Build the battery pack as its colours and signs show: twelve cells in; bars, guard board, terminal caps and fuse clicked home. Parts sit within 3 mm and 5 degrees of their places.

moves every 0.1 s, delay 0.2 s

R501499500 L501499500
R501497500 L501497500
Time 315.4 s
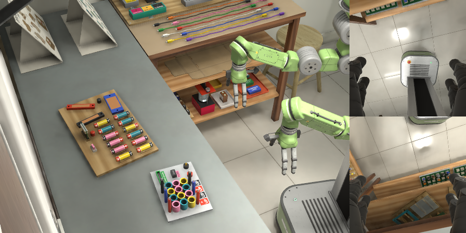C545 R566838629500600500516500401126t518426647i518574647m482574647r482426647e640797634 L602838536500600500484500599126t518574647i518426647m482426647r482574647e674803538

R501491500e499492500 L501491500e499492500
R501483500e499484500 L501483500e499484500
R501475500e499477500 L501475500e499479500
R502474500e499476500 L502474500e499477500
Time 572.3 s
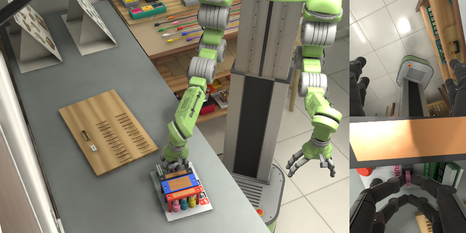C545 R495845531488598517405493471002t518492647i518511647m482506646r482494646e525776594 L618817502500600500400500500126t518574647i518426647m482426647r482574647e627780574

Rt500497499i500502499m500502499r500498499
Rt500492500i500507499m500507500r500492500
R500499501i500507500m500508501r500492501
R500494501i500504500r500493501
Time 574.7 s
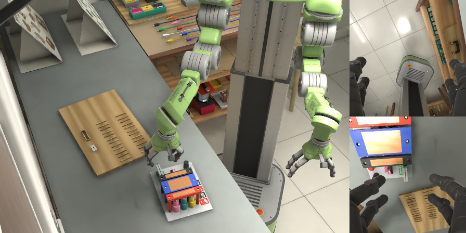C545 R487808510488598517405493471069t518458646i518542647m482542647r482457647e518754573 L618817502500600500400500500126t518574647i518426647m482426647r482574647e627780574

hold
hold
hold
hold
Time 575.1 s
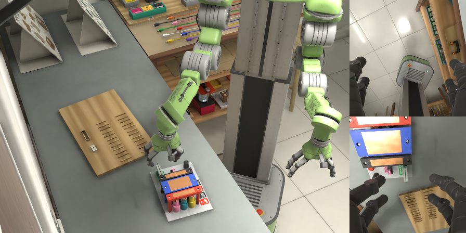C545 R487808510488598517405493471069t518458646i518542647m482542647r482457647e518754573 L618817502500600500400500500126t518574647i518426647m482426647r482574647e627780574

done
